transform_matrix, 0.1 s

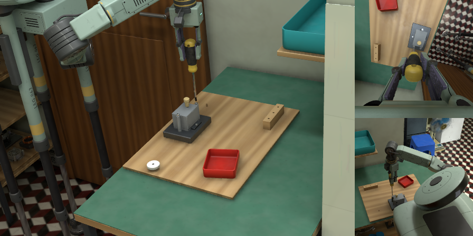R 644 40 265, 0 0 -100, -97 -24 0, 31. Base. Camera 1503 -1283 1008, -49 70 -52, 85 52 -11
matrix: 0.245 -0.970 0.001 0.644 -0.970 -0.245 -0.001 0.040 0.001 -0.001 -1.000 0.265; gripper: 0.031
base: 0.000 0.000 0.000

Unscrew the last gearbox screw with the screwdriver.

matrix: 0.246 -0.969 0.001 0.644 -0.969 -0.246 -0.001 0.041 0.001 -0.001 -1.000 0.263; gripper: 0.000
